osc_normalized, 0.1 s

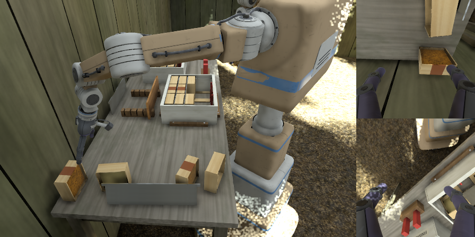R 339 -313 236, 0 0 -100, 16 99 0, 111, tips 0 -64 146, 0 64 146. L 429 610 166, 24 19 -95, -66 75 -2, 121, tips 0 69 146, 0 -68 147. Base. Camera -261 826 728, 57 -58 -58, -74 -67 -4

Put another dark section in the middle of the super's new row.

[0.000, 0.003, 0.001, 0.000, 0.000, 0.000, -0.76, 0.000, 0.000, 0.000, 0.000, 0.000, 0.000, -0.012, 0.140, -0.012, 0.018, -0.016, -0.042, -0.91, 0.000, 0.000, 0.000, 0.000, 0.000, 0.000, 0.000, 0.000, 0.000]
